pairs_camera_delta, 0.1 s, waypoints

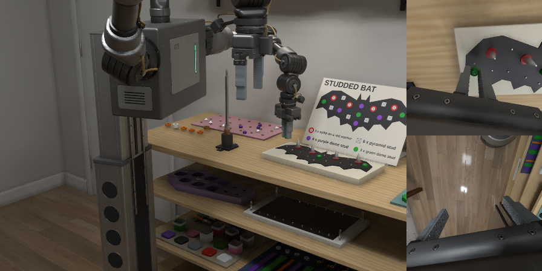R 103 -103 1112, 2 96 29, 38 -28 88, 110. L 335 -2 2035, 1 96 29, 49 25 -84, 17. Base. Camera 679, -2 -96 -29

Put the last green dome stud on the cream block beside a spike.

R: position x=-1 y=-1 z=+1 | L: position x=+0 y=+4 z=+2 rotation rx=+0.1 ry=+0.4 rz=+0.0 grip=-17 | base forward=+0 left=+0 turn_left=-0.1
